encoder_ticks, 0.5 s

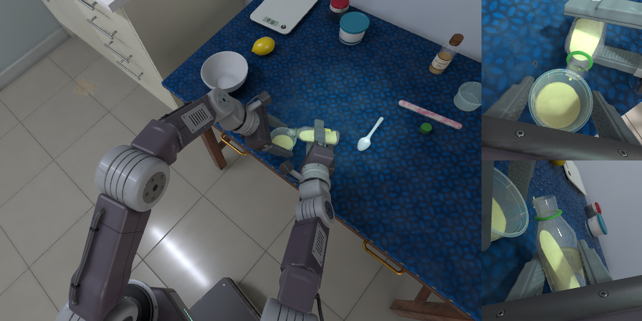R joints -29 73 49 141 18 -42, 698 227 58, 72 62 -31, 39 1 92, 42. L joints 22 51 72 47 45 92, 629 276 34, 50 -35 -79, -57 -82 1, 76. Torso joints 479. Camera 347 2 774, 18 38 -91, 75 -65 -12
1715,2882,2605,3657,2250,1572,42,2303,2626,2869,2582,2561,3095,76,479

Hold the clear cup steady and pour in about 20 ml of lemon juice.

1766,2829,2699,3613,2346,1777,40,2303,2627,2868,2582,2562,3095,75,479
